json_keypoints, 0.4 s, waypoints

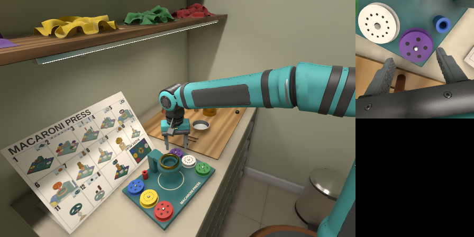R 629 -110 60, 0 0 -100, 85 52 0, 66. Camera 337 404 559, 41 -75 -52, -89 -46 -4
{"arm": {"points": [628.7, -109.1, 180.0, 591.8, -132.0, 60.1, 665.3, -87.1, 59.9]}}

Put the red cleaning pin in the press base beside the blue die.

{"arm": {"points": [642.3, -202.2, 224.2, 604.2, -222.8, 104.3, 679.9, -181.7, 104.1]}}
